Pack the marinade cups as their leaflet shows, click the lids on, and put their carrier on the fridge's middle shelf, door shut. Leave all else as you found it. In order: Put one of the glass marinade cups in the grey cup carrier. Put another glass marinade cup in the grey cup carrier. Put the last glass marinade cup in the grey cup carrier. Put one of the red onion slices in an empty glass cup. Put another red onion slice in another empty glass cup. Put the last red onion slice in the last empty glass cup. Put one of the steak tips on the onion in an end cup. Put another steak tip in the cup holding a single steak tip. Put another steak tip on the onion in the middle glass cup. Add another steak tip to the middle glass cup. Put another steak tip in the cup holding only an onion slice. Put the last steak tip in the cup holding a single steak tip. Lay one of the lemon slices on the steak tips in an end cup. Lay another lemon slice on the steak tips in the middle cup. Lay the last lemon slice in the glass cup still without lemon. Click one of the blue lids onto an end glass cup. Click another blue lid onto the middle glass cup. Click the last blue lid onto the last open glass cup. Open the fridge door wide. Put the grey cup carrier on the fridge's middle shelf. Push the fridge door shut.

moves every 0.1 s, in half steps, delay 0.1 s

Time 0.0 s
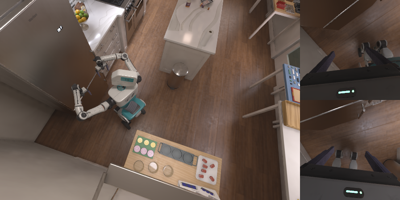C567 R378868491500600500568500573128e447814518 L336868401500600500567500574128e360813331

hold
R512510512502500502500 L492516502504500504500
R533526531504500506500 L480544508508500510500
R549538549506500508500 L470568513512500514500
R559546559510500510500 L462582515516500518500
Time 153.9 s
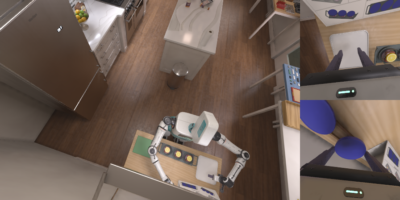C567 R574888156516587454594500535124e530823254 L693877188500600501404500529062e745814242

R557474577502476499500
R563490583502472499500
R566500587502472499500
R567502588502472499500e479496515
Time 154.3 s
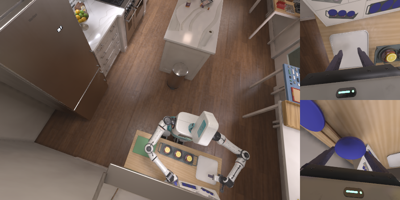C567 R586883173524588458586501551124e522820258 L693877189500600501404500529062e745814242

R567502588502472499500
R567502588502472499500
R565504589502472499500
R565502589502472499500
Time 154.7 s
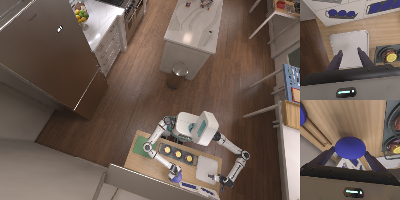C567 R600883192532588464574501568124e518820261 L693877188500600501404500529062e745814242

R564500587500472500500
R564500587500472500500
R565502589502472499500e514498490
R565502589502472499500
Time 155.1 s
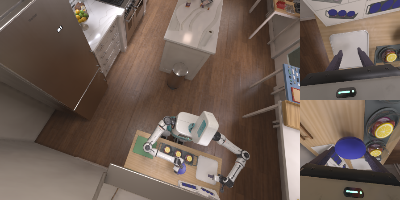C567 R614883212539588472558501582124e519821261 L693877189500600501404500529062e745814242

R564500587502472499500
R562500586502472499500
R552500574500476500500
R540500557500482500500
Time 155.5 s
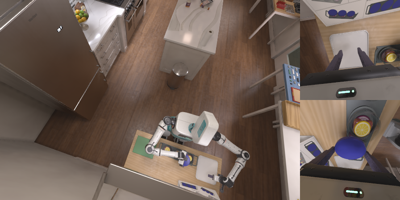C567 R628883231544588481540500592124e523822258 L693877188500600501404500529062e745813242

R524500530
R507500510
R501500502502498499500
hold
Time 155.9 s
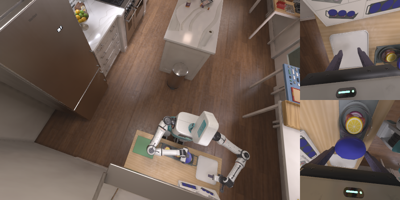C567 R632883237545588483534500594124e527823255 L693877188500600500404500529062e745813242

hold
R522502491
R543506485
R553508482498502501500
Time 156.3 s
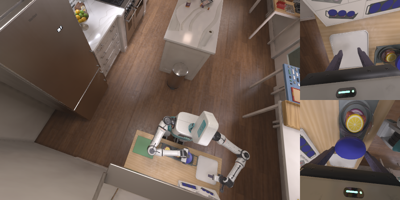C567 R635884235545588484533500594124e529823255 L693877189500600500404500529062e745813242

R551510482
R538518486
R520526492e519510494
R508528498
